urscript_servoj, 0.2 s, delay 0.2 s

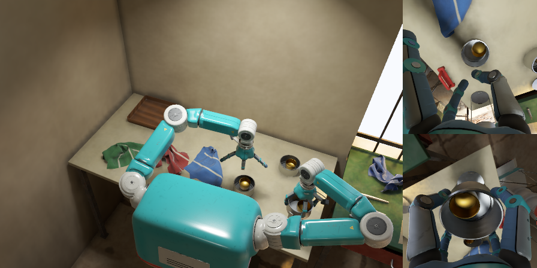R joints 92 105 -69 141 -66 87 131, 286 -344 192, 0 -1 -100, -27 96 -1, 92, tips 0 -49 123, 53 0 123, 0 56 124, -53 0 123. L joints 117 19 -81 81 -68 85 95, 397 -73 198, 0 0 -100, 98 18 0, 13, tips 0 13 123, 96 0 109, 0 -13 123, -96 0 109. Torso joints 334. Base. Camera -667 -269 1460, 66 24 -71, 35 -94 0
servoj([1.6013, 1.8299, -1.2090, 2.4620, -1.1579, 1.5252, 2.2861]) # right
rq_move(69) # right
set_thumb([0.000, -0.049, 0.123]) # right
set_index([0.053, 0.000, 0.123]) # right
set_middle([0.000, 0.056, 0.124]) # right
set_ring([-0.053, 0.000, 0.123]) # right
servoj([2.0338, 0.3285, -1.4185, 1.4164, -1.1785, 1.4785, 1.6593]) # left
rq_move(230) # left
set_thumb([0.000, 0.013, 0.123]) # left
set_index([0.096, 0.000, 0.109]) # left
set_middle([0.000, -0.013, 0.123]) # left
set_ring([-0.096, 0.000, 0.109]) # left
set_torso([0.334])
set_base([0.000, 0.000, 0.0000])

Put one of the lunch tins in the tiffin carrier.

servoj([1.5774, 1.8272, -1.2206, 2.4749, -1.1871, 1.5001, 2.2918]) # right
rq_move(99) # right
set_thumb([0.000, -0.027, 0.119]) # right
set_index([0.017, -0.002, 0.116]) # right
set_middle([0.000, 0.020, 0.119]) # right
set_ring([-0.017, -0.002, 0.116]) # right
set_thumb([0.000, 0.012, 0.123]) # left
set_ring([-0.096, 0.000, 0.108]) # left
set_base([0.000, 0.000, 0.0001])
